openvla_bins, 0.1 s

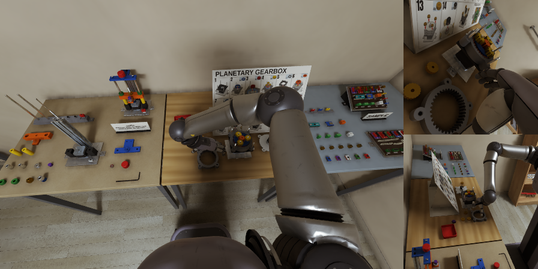R 26 70 672, 0 55 83, 100 -5 4, 81, tips 12 -22 97, 18 100 97, 3 101 99, -11 102 96. Base. Camera 669, 0 -55 -83

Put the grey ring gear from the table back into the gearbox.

128 128 128 128 128 128 255 128 128 128 128 128 128 128 128 128 128 128 128 128 128 128
